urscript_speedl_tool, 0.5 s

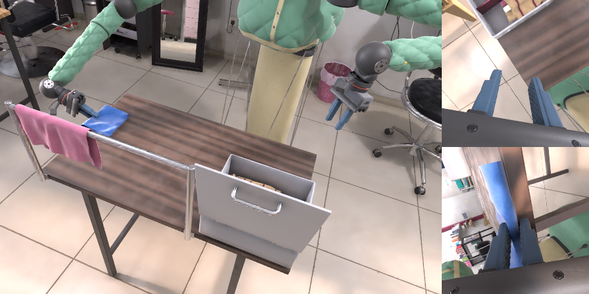R -444 884 1052, 87 37 -33, -35 93 13, 13. L 403 582 752, -18 98 -8, -40 0 91, 36. Camera 1653, 7 69 72, 100 -10 0

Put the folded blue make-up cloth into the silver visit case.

speedl(in_tool([0.000, 0.001, 0.000, 0.00, 0.00, 0.01]), a=5) # right
rq_move(248) # right
speedl(in_tool([0.000, 0.000, 0.000, 0.00, 0.00, 0.00]), a=5) # left
rq_move(173) # left
